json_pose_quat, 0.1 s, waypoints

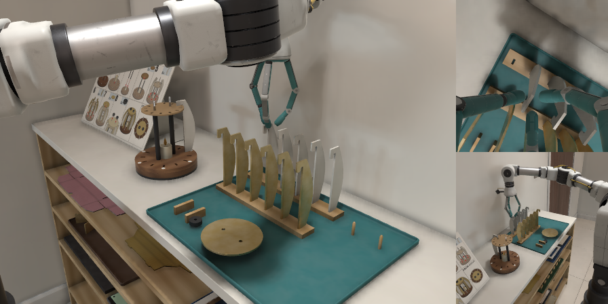R 665 -105 176, 0 0 -100, 7 -100 0, 20, tips 0 -16 200, 14 8 200, -14 8 199. Base. Camera 59 -779 478, 54 75 -39, 81 -58 -1
{"arm": {"position": [0.665, -0.105, 0.176], "rotation": [0.000, -0.999, -0.035, 0.002], "gripper": 0.020, "thumb": [0.000, -0.016, 0.200], "index": [0.014, 0.008, 0.200], "middle": [-0.014, 0.008, 0.199]}, "base": [0.000, 0.000, 0.000]}

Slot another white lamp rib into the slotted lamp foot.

{"arm": {"position": [0.664, -0.105, 0.167], "rotation": [0.001, -0.999, -0.037, 0.002], "middle": [-0.015, 0.008, 0.199]}}
